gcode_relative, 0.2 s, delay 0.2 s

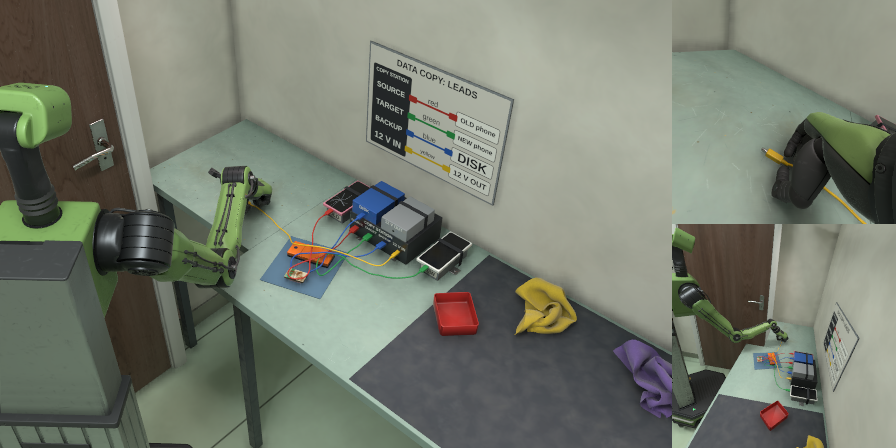R 673 -277 -5, 11 17 -98, 82 -57 -1, 8, tips 17 31 106, 18 63 107, 6 44 74, -10 40 66. Base. Camera -938 -543 1305, 76 1 -65, 2 -100 1

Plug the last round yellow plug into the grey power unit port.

G91 G1 X0.0 Y0.0 Z0.0 A0.0 B0.0 C0.0 S1.6
M100 (thumb) 0.1 5.1 -0.1
M100 (index) 0.1 -5.0 -0.2
